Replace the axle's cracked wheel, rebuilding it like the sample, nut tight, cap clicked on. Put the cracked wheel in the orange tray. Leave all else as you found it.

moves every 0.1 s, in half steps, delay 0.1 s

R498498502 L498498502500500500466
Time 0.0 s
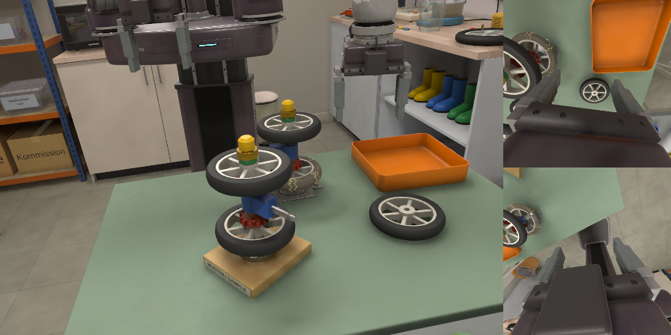C527 R451538435499600500401499512094e427432479 L546565416500600500599500488094e526451453

R489498504 L492494503500504500500
R479498505 L481488503498512500500
R467498507 L461476504498526500500
R458500508 L441462505500542500500
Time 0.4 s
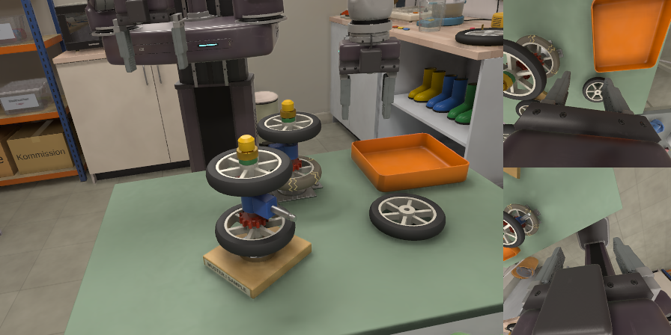C527 R447538436499600501401499512094e425432480 L542563417500600500597500478060e524449455

R454500507 L428456506500558500500
R450498507 L422454505500568500500
R448498509 L421454505500570500500
R446498508 L420454507500572500500
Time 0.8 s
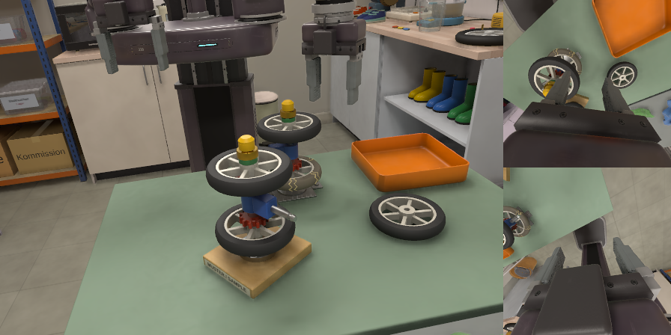C527 R436538437500600501401500512094e420430481 L526553417501600499576499435060e513441460

R444498510 L424462507502564500500
R442498510 L432468506502552502500
R444500508 L449482505500536502500
R444500510 L467496503500524502500
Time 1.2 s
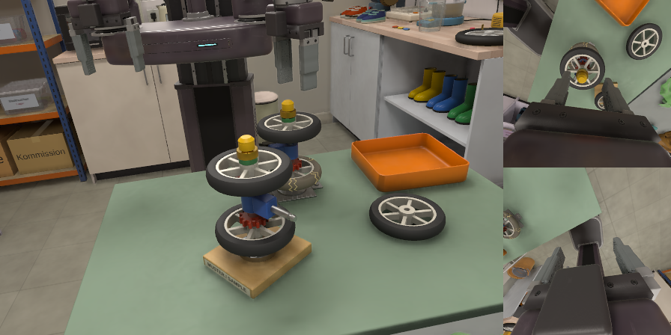C527 R423539439500600501401500512094e414429483 L511547418500600500543499410060e506437464

R446498508 L482506501500514502500
R448498509 L494510501
R452498509 L500508502
R456498508 L500504502500500500500
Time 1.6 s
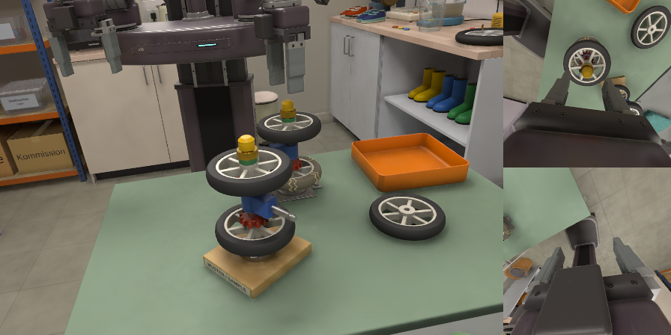C527 R413538440500600501401500512094e409428485 L509549418500600500540500408060e505438463

R461498506
R467498507
R477498505
hold
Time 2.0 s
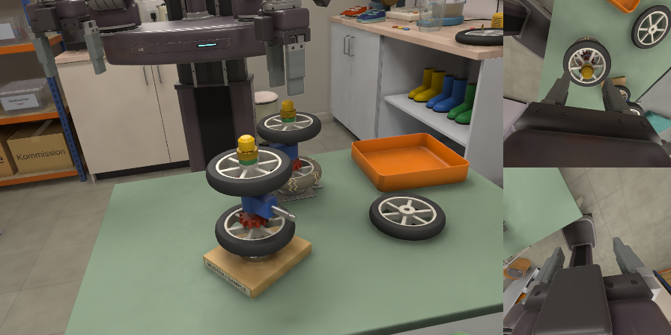C527 R406538441500600501401500512094e407427485 L509549418500600500539500408060e505438463

hold
hold
hold
R499500504 L499498504
R499498506 L499496506
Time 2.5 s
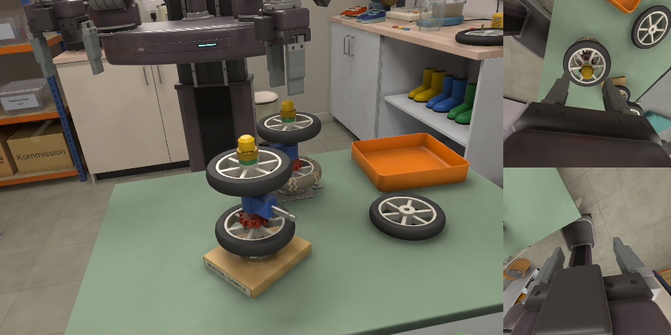C527 R406538441500600501401499512094e407427485 L509549418500600500539500408060e505438463

hold
hold
hold
L500502502500500500484
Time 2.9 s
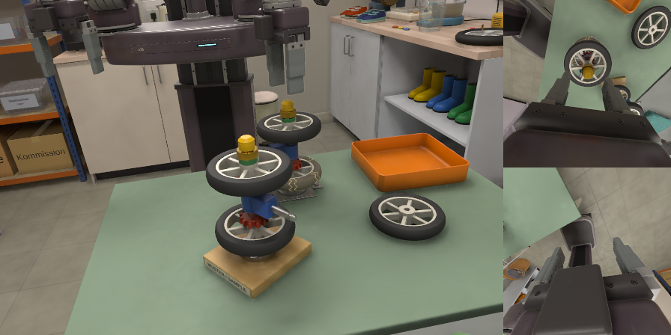C527 R406538442500600501401499512094e407427486 L509549418500600500539500408060e505438463

L500514502
L502528502
L502532502
L502526500
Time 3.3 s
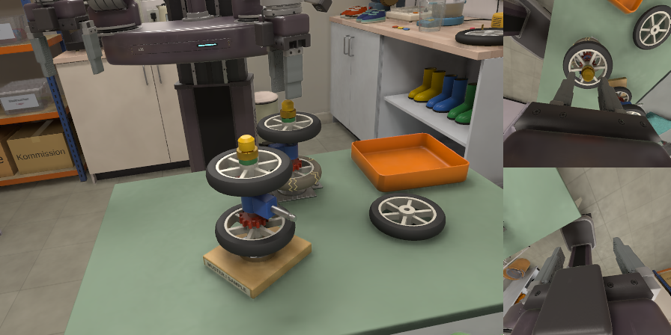C527 R406538441500600501401499512094e407427486 L509553418500600500539500408044e505440460

L500518502
L499512504
hold
hold
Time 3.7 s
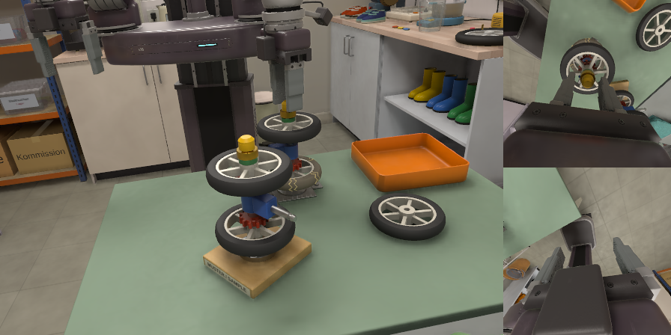C527 R406538441500600501401499512094e407427486 L510557419500600500539500408044e506442458

hold
L500498500500500500466
hold
hold
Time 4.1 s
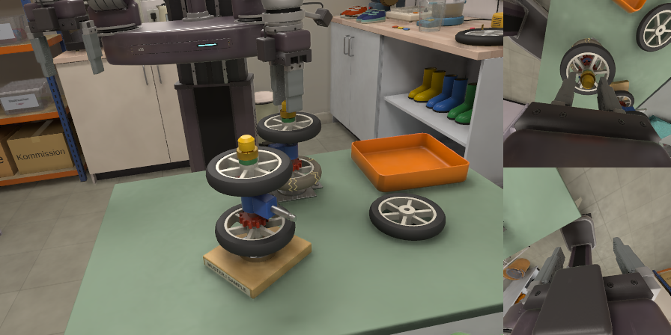C527 R406538441500600501401499512094e407427486 L510557418500600500539500408021e506442458

hold
L499492504
L499482504
L499468504
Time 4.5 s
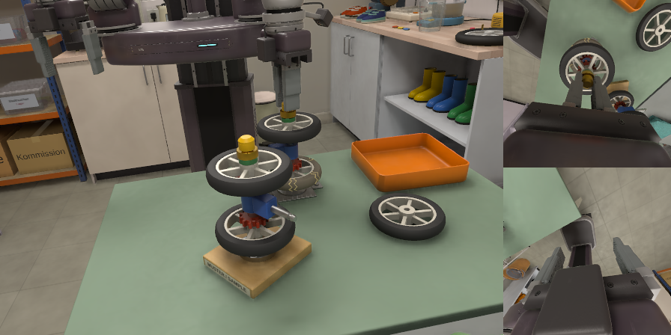C527 R406538441499600501401499512094e407427486 L510557418500600500540500408020e506442458

L499456504500502498500
L500466498500506500500
L507474483500510500500
L518492462500516500500
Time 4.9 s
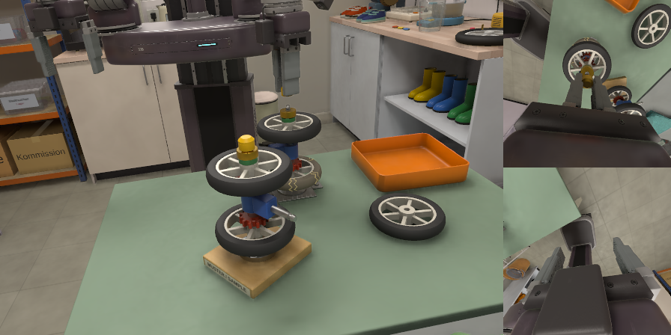C527 R406538442500600501401499512094e407427486 L510549417500600500536500407020e505438462

L527520441500522500500
L532542430500528500500
L533558428498534500500
L532566432496536499500
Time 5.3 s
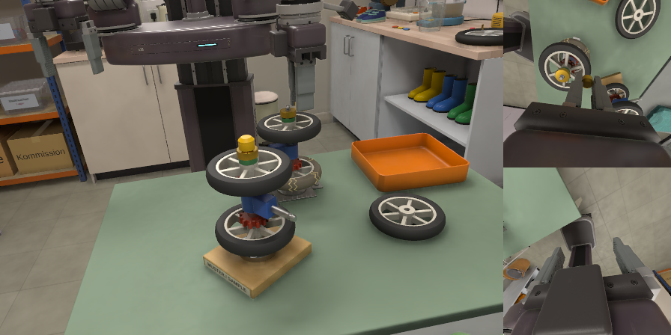C527 R406538441500600501401499512094e407427486 L517557402499600501515501401020e510449449

L529572440496536497500
L524580445498538498500
L521584453498538500500
L518590462496536499500
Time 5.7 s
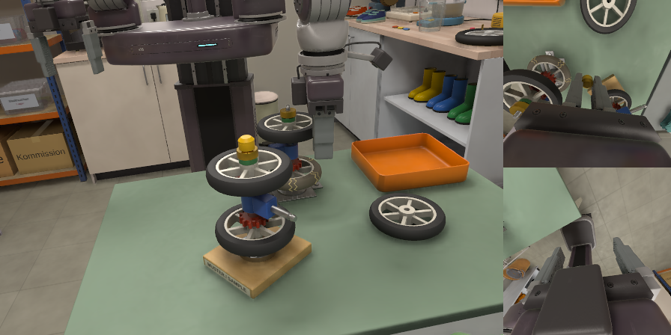C527 R406538441500600501401499512094e407427486 L522575390500600502487501401020e514466436

L512594473496532499500
L506588485498528500500
L503576494498522500500
L500556500496514499500
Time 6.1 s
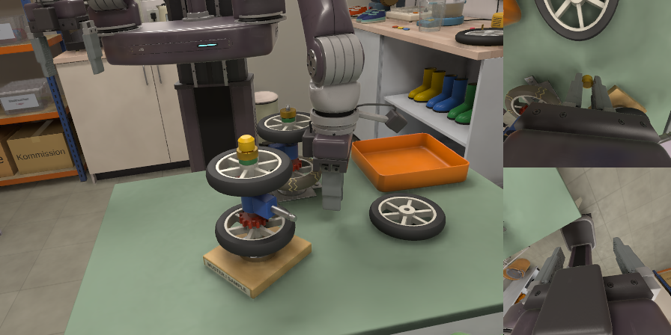C527 R406538441499600501401499512094e407427486 L524594386500600501466501406020e516483430

L500538502
L498522502
L498512502
L500506502
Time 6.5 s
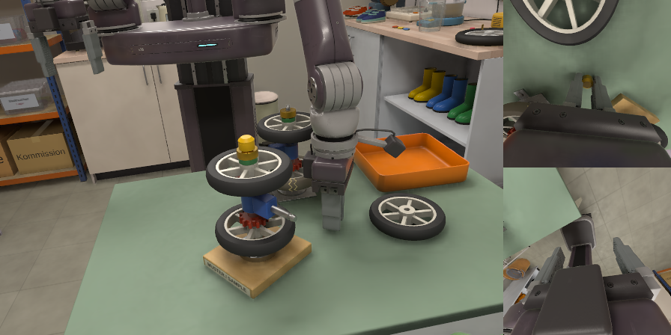C527 R406538441499600501401499512094e407427486 L524600386500600500464500407021e516488429

L500502502
hold
hold
L500500502500500500523
L500498502
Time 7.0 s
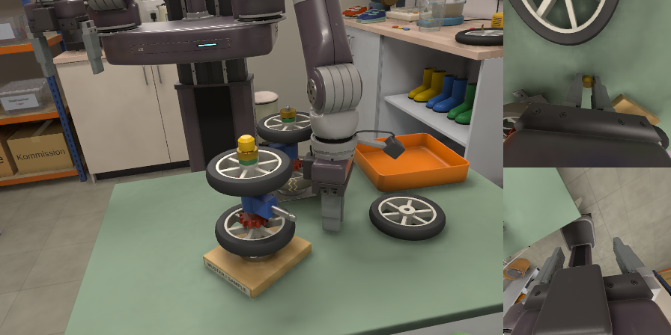C527 R406538442500600501401499512094e407427486 L524600386500600500464500407020e516488429

L500496502
L500490502
L499476504
L497456504500502500500
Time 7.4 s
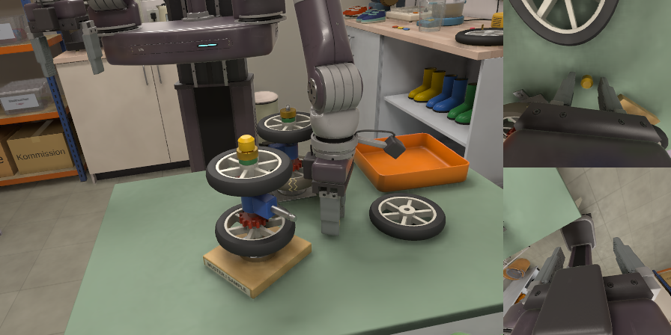C527 R406538441499600501401499512094e407427486 L524599386500600500464500407043e516486429

L497428506500514500500
L494408511500524500500
L491400523502532500500
L485402536502536498500
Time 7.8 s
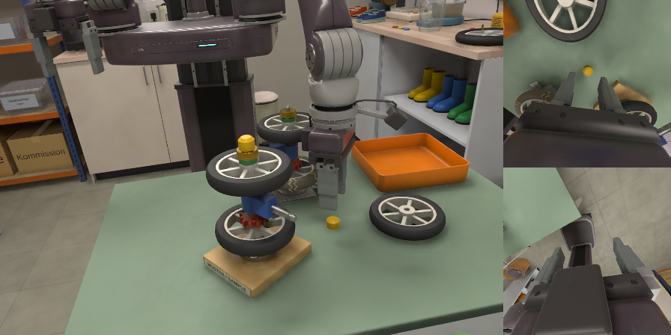C527 R406538441499600501401499512094e407427486 L524583387500600499453499412043e514470434

L477406547500540500500
L473414561502542500500
L470420568502542500500
L467430574502540500500
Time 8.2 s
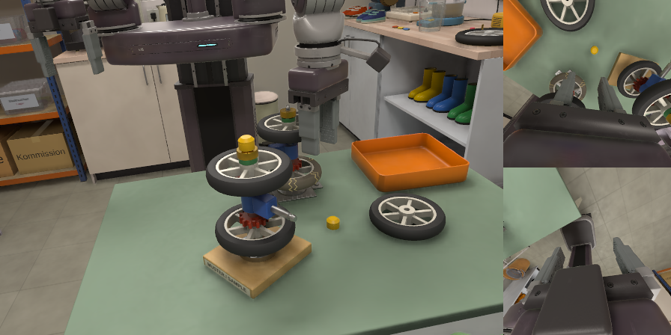C527 R406538441499600501401499512094e407427486 L519563398500600499429500430043e510452446

L464438580502540500500
L464452582502536500500
L472482567502528500500
L479512545502520500500
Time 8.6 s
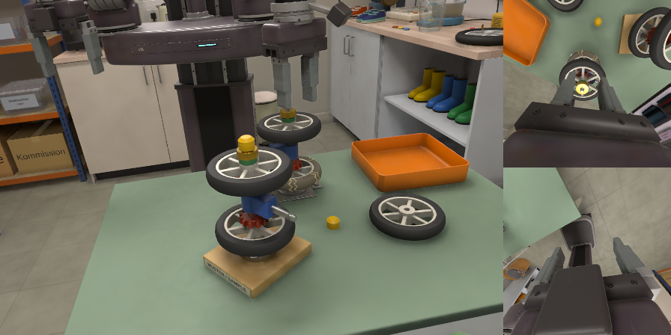C527 R406538442499600501401499512094e407427486 L512552414500600498412500452043e506440460

L488532525502512500500
L497538508
L500528502502502500500
L500516502
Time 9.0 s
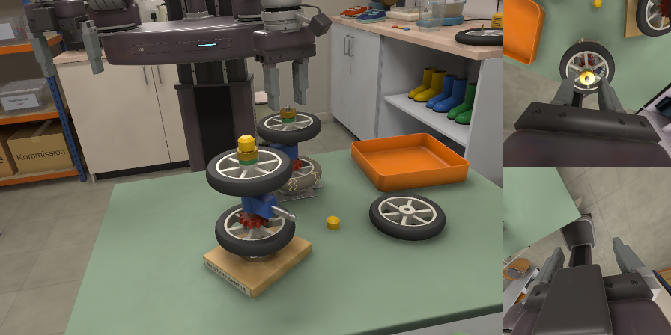C527 R406538441500600501401499512094e407427486 L510559418500600500409500459043e506443457

L499506504
hold
hold
hold
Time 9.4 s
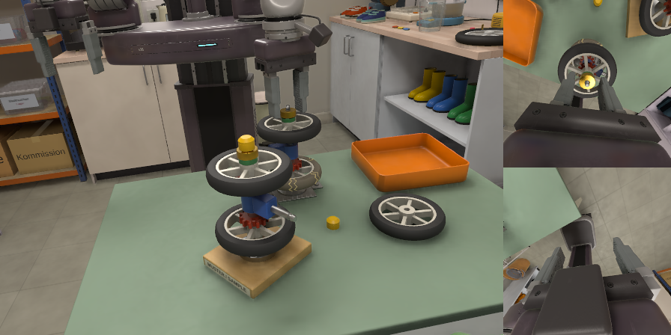C527 R406538442500600501401499512094e407427486 L510560418500600500409500459043e506444456

L500498500500500500466
hold
hold
hold
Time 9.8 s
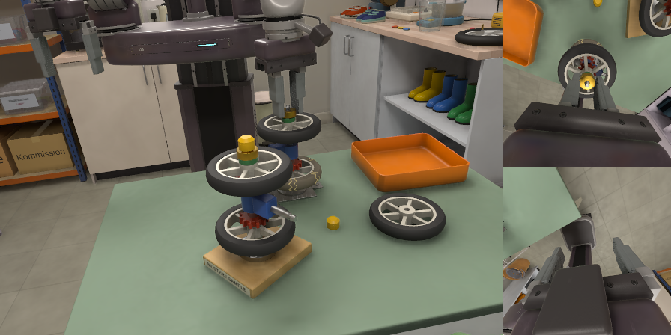C527 R406538441499600501401499512094e407427486 L510560418500600500409500459028e506444456

L499498504500492500500
L500498502500454500500
L500498502500414500500
L500498502498396500500
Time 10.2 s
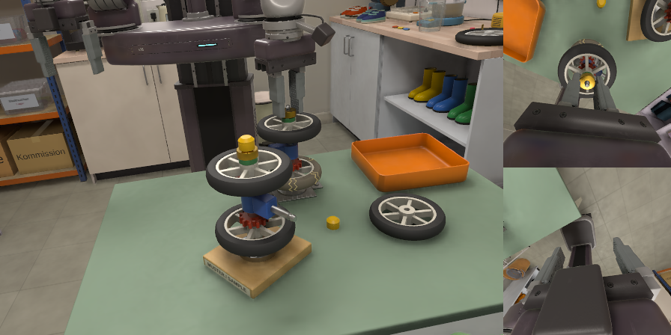C527 R406538441500600501401499512094e407427486 L510560418500600500420500439028e506444456

L500498502498392500500
L500498502500392502500
L500498502500392502500
L500498502500394500500
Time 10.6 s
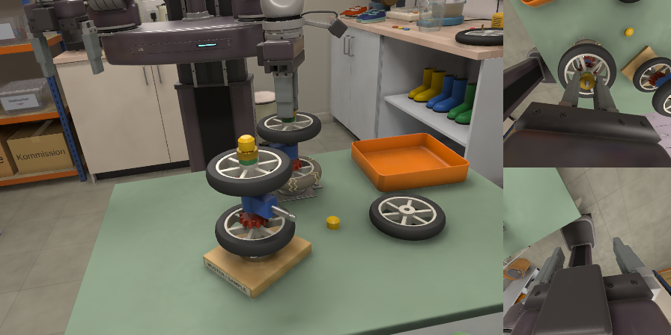C527 R406538441500600501401499512094e407427486 L510560418500600500489500401028e506444456

L500498502500394500500
L500498502500394500500
L500498502500394500500
L500498502500394500500
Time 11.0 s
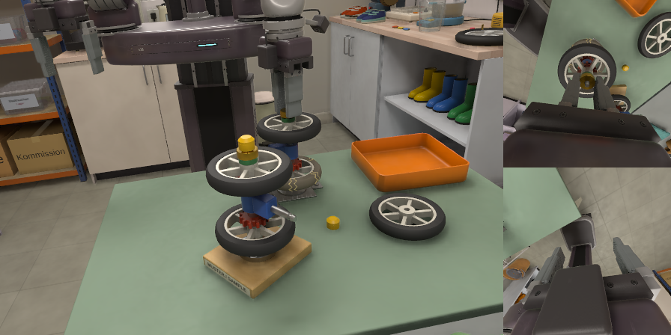C527 R406538441500600501401499512094e407427486 L510560418500600500572500430028e506444456

L500498502500394500500
L499498504500394500500
L499498504500394500500
L499498504500392500500
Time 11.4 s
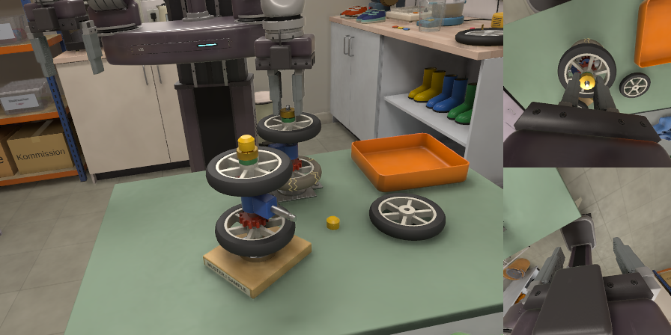C527 R406538441500600501401499512094e407427486 L510560418500600500600500493028e506444456

L499498504500394500500
L499498504500394500500
L499498504500392500500
L499498504500392500500
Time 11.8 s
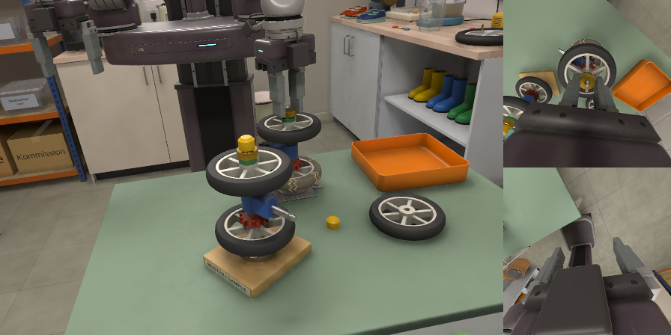C527 R406538441499600501401499512094e407427486 L510560418500600500574500567028e506444456

L499498504500394500500
L500498502500394500500
L500498502500392500500
L500498502498394500500
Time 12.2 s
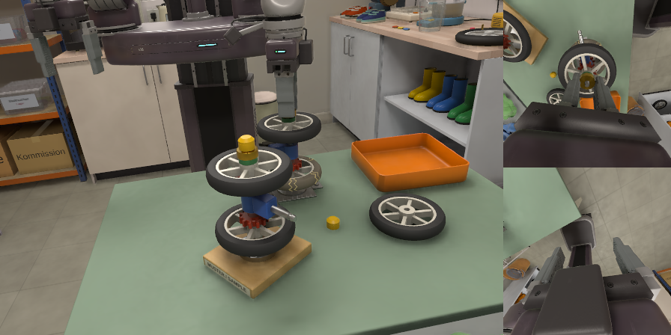C527 R406538441500600501401499512094e407427486 L510560418500600501492499600028e506444456

L500498502500394500500
L500498502500394500500
L500498502498394500500
L500498502500394500500
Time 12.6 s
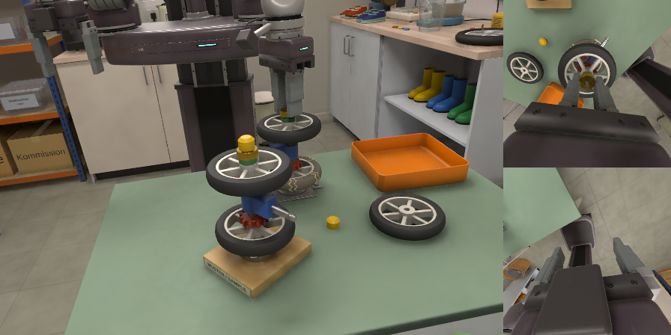C527 R406538441500600501401499512094e407427486 L510560418500600500429500571028e506444456

L500498502500400500500
L500498502498438500500
L500498502500478500500
L500498502500496500500
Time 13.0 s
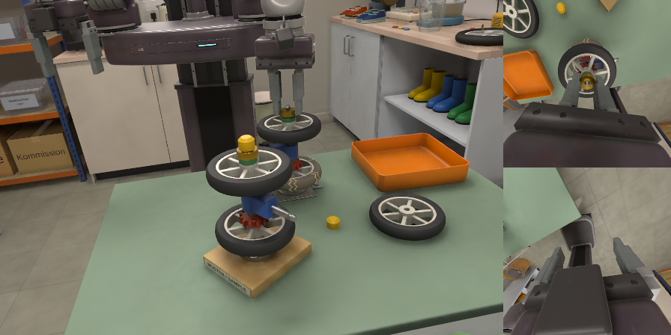C527 R406538441500600501401499512094e407427486 L510560418500600500402500521028e506444456

hold
L500498502500508500510
L500498502500546500508
L500498502500586500500
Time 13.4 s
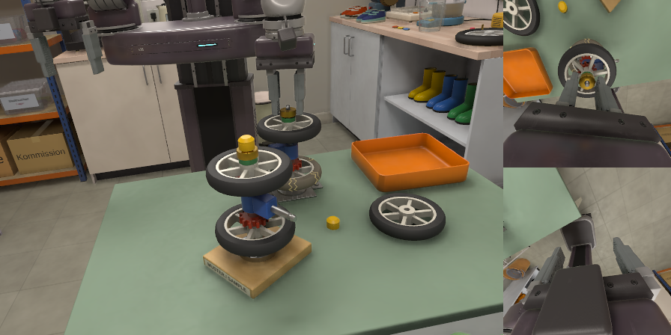C527 R406538441500600501401499512094e407427486 L510560418500600500406500534036e506444456

L500498502500604500500
L500498502500608500500
L500498502500608500500
L500498502500606500500
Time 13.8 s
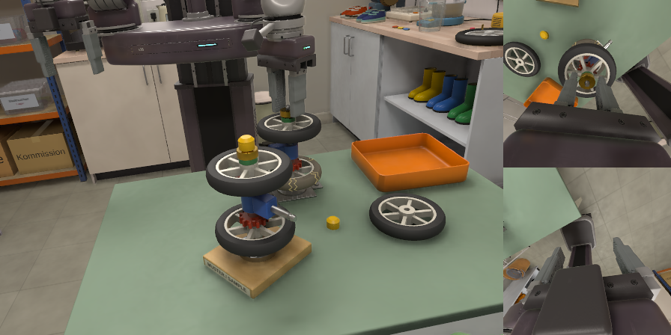C527 R406538441500600501401499512094e407427486 L510560418500600500450500587036e506444456

L500500502500608500500
L500500502500608500500
L500498502500606500500
L500498502500606500500
